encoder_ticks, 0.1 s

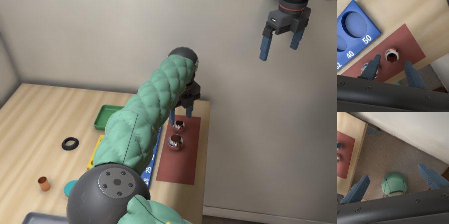R joints 112 36 -95 89 -73 98 -126, 831 -152 273, 0 0 -100, 0 -100 0, 110. L joints 105 28 -109 79 105 -80 49, 922 120 58, 0 0 -100, 2 -100 0, 54. Torso joints 548. Camera 329 502 734, 64 -36 -68, -50 -87 0
3324,2455,967,3063,1222,3163,613,110,3238,2364,803,2950,3238,1138,2609,54,548

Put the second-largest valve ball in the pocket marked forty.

3324,2455,967,3063,1222,3163,613,110,3231,2364,803,2950,3233,1143,2611,54,548
